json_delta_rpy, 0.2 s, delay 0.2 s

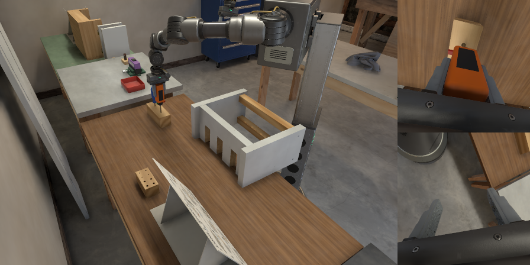R 471 -292 429, -1 37 -93, 68 68 27, 71. L 646 212 194, 2 -1 -100, 54 84 0, 42. Base. Camera -173 1357 937, 36 -72 -59, -90 -45 -1

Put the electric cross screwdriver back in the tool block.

{"left": {"position": {"x": -0.1, "y": -1.0, "z": -5.7}, "grip": 0.29}}
